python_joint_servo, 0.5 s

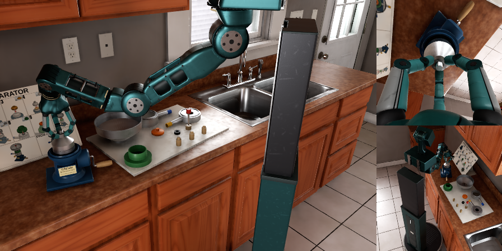R joints -21 50 65 -37 -93 -129, 648 134 194, -1 -4 -100, -76 65 -2, 22, tips 0 -20 151, 17 10 150, -15 9 150. Torso joints 804. Base. Camera -73 959 752, 26 -85 -46, -96 -29 1
arm.servo_j([-0.361, 0.875, 1.138, -0.638, -1.618, -2.244])
arm.gripper.move(0.022)
arm.move_thumb(0.000, -0.020, 0.151)
arm.move_index(0.017, 0.010, 0.150)
arm.move_middle(-0.015, 0.009, 0.150)
torso.move(0.804)
base.move(0.000, 0.000, 0.000)

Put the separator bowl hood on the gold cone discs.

arm.servo_j([-0.361, 0.872, 1.129, -0.638, -1.608, -2.237])
arm.gripper.move(0.026)
arm.move_thumb(0.000, -0.022, 0.151)
arm.move_index(0.018, 0.011, 0.151)
arm.move_middle(-0.017, 0.010, 0.150)
